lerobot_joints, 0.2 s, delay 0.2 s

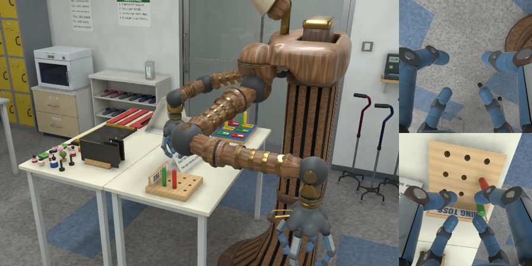R joints 6 71 -89 106 73 -96 43, 486 169 965, -1 -1 -100, 57 82 -1, 45, tips 0 -32 179, 33 0 178, -1 32 179, -33 0 179. L joints 71 80 92 106 -79 -91 -10, -225 738 996, 0 0 -100, 97 -23 -1, 80, tips 0 49 179, 49 0 179, 0 -50 179, -50 0 179. Torso joints 386. Base. Camera -312 1719 1755, 37 -85 -37, -92 -40 1
{"right_j1.pos": 6.2, "right_j2.pos": 71.3, "right_j3.pos": -89.2, "right_j4.pos": 105.6, "right_j5.pos": 72.5, "right_j6.pos": -96.2, "right_j7.pos": 43.1, "right_grip.pos": 23, "right_thumb_x.pos": 0.0, "right_thumb_y.pos": -32.5, "right_thumb_z.pos": 178.9, "right_index_x.pos": 33.3, "right_index_y.pos": 0.3, "right_index_z.pos": 178.4, "right_middle_x.pos": -0.5, "right_middle_y.pos": 32.2, "right_middle_z.pos": 178.8, "right_ring_x.pos": -32.6, "right_ring_y.pos": -0.2, "right_ring_z.pos": 179.1, "left_j1.pos": 71.1, "left_j2.pos": 79.8, "left_j3.pos": 92.1, "left_j4.pos": 105.7, "left_j5.pos": -79.2, "left_j6.pos": -90.6, "left_j7.pos": -10.0, "left_grip.pos": 41, "left_thumb_x.pos": 0.0, "left_thumb_y.pos": 49.5, "left_thumb_z.pos": 179.0, "left_index_x.pos": 49.1, "left_index_y.pos": 0.0, "left_index_z.pos": 178.8, "left_middle_x.pos": 0.0, "left_middle_y.pos": -49.7, "left_middle_z.pos": 178.9, "left_ring_x.pos": -49.7, "left_ring_y.pos": 0.0, "left_ring_z.pos": 178.9, "t1.pos": 385.8, "forward.pos": 0.0, "left.pos": 0.0, "turn_left.pos": 0.0}

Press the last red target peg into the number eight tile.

{"right_j1.pos": 0.0, "right_j2.pos": 69.5, "right_j3.pos": -89.6, "right_j4.pos": 99.7, "right_j5.pos": 69.7, "right_j6.pos": -93.6, "right_j7.pos": 43.5, "right_grip.pos": 23, "right_thumb_x.pos": 0.0, "right_thumb_y.pos": -32.3, "right_thumb_z.pos": 178.9, "right_index_x.pos": 33.4, "right_index_y.pos": 0.3, "right_index_z.pos": 178.4, "right_middle_x.pos": -0.5, "right_middle_y.pos": 32.4, "right_middle_z.pos": 178.8, "right_ring_x.pos": -32.5, "right_ring_y.pos": -0.2, "right_ring_z.pos": 179.1, "left_j1.pos": 71.1, "left_j2.pos": 79.8, "left_j3.pos": 92.1, "left_j4.pos": 105.9, "left_j5.pos": -79.3, "left_j6.pos": -90.7, "left_j7.pos": -10.1, "left_grip.pos": 41, "left_thumb_x.pos": 0.0, "left_thumb_y.pos": 49.3, "left_thumb_z.pos": 179.6, "left_index_x.pos": 49.5, "left_index_y.pos": 0.0, "left_index_z.pos": 178.9, "left_middle_x.pos": 0.0, "left_middle_y.pos": -49.4, "left_middle_z.pos": 178.9, "left_ring_x.pos": -49.4, "left_ring_y.pos": 0.0, "left_ring_z.pos": 178.9, "t1.pos": 385.1, "forward.pos": 0.0, "left.pos": 0.1, "turn_left.pos": 0.0}
